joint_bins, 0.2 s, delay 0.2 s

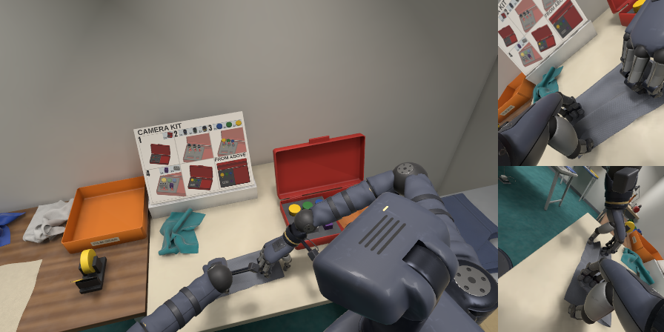R joints 92 30 -117 104 96 -28 -15, 454 -6 18, -1 0 -100, 13 99 0, 50, tips 15 15 125, 21 78 126, 4 82 125, -13 79 122, -28 81 109. L joints 62 52 -84 121 33 -69 70, 492 165 19, 0 0 -100, -99 13 0, 48, tips 15 -15 124, 21 -78 125, 4 -79 125, -13 -78 122, -28 -80 109. Torso joints 648. Base. Camera -77 249 977, 72 -26 -64, -39 -92 -7

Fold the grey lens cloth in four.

137 127 129 131 137 125 128 132 128 128 128 128 128 128 128 127 128 128 128 128 128 128 128 136 131 132 133 140 122 124 128 128 128 128 128 128 128 128 128 128 128 128 128 128 128 128 127 128 128 128
